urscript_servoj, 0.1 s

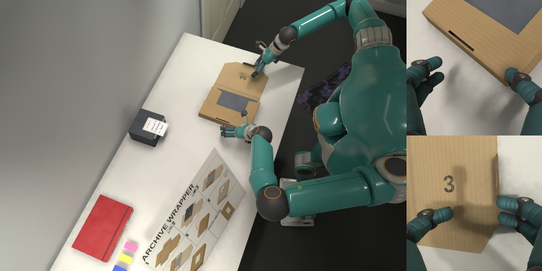R joints -8 70 -2 125 52 -57 148, 365 -387 19, 46 11 -88, -31 -91 -28, 54, tips 0 -35 132, 12 35 134, -12 38 134. L joints 93 39 -99 110 -142 39 -44, 448 -66 53, 36 -51 -78, -92 -35 -19, 85, tips 0 52 145, 12 -50 147, -12 -50 146. Torso joints 468. Base. Camera 509 551 1239, 5 -44 -90, -100 -8 -2
servoj([-0.1331, 1.2291, -0.0394, 2.1901, 0.9120, -0.9906, 2.5798]) # right
rq_move(145) # right
set_thumb([0.000, -0.035, 0.132]) # right
set_index([0.012, 0.035, 0.134]) # right
set_middle([-0.012, 0.038, 0.134]) # right
servoj([1.6204, 0.6725, -1.7351, 1.9127, -2.4700, 0.6779, -0.7704]) # left
rq_move(83) # left
set_thumb([0.000, 0.052, 0.145]) # left
set_index([0.012, -0.050, 0.147]) # left
set_middle([-0.012, -0.050, 0.146]) # left
set_torso([0.468])
set_base([0.000, 0.000, 0.0000])

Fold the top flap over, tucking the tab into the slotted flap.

servoj([-0.1453, 1.2418, -0.0061, 2.2025, 0.9517, -0.9836, 2.5782]) # right
rq_move(149) # right
set_index([0.012, 0.034, 0.133]) # right
set_middle([-0.012, 0.035, 0.135]) # right
servoj([1.6064, 0.6588, -1.7387, 1.9084, -2.5091, 0.7110, -0.7615]) # left
rq_move(76) # left
set_thumb([0.000, 0.055, 0.146]) # left
set_index([0.012, -0.051, 0.147]) # left
